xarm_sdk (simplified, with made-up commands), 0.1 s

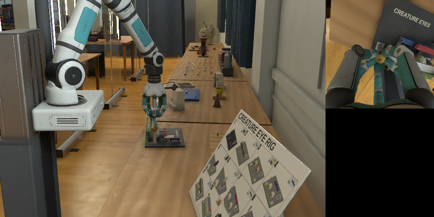R 380 283 86, 0 0 -100, -57 -82 0, 20, tips 0 -18 145, 18 -6 145, 10 15 146, -14 10 145, -17 -6 145. Base. Camera 401 -1312 551, 1 96 -26, 100 -1 0
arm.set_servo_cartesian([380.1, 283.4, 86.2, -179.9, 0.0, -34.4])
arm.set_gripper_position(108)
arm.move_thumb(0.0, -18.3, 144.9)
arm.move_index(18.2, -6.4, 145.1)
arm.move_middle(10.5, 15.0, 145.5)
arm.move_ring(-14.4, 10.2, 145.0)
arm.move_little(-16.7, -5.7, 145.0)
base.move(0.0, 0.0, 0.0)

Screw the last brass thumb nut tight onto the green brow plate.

arm.set_servo_cartesian([380.9, 282.7, 87.0, -180.0, 0.0, -19.4])
arm.set_gripper_position(113)
arm.move_thumb(0.0, -18.9, 144.7)
arm.move_index(18.8, -6.2, 144.9)
arm.move_middle(11.3, 14.5, 145.1)
arm.move_ring(-14.0, 11.0, 144.8)
arm.move_little(-17.3, -5.6, 144.8)
base.move(0.0, -0.1, 0.0)
